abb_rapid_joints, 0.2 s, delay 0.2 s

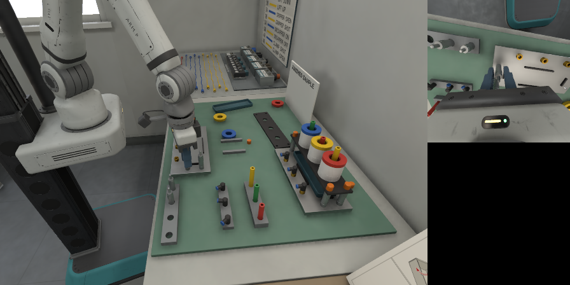R joints 49 25 124 0 30 132, 339 -321 880, 0 0 -100, 1 100 0, 21. Torso joints 488. Base. Camera 260 -814 1302, 25 76 -59, 94 -33 -3
MoveAbsJ [49.0,25.4,124.2,0.2,30.3,131.6], vmax, fine, tool0;
g_MoveTo 21.1;
Set_torso [488.4];
Set_base [0.0,0.0,0.0];

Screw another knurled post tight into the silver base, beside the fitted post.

MoveAbsJ [49.0,25.5,124.1,0.0,30.5,78.2], vmax, fine, tool0;
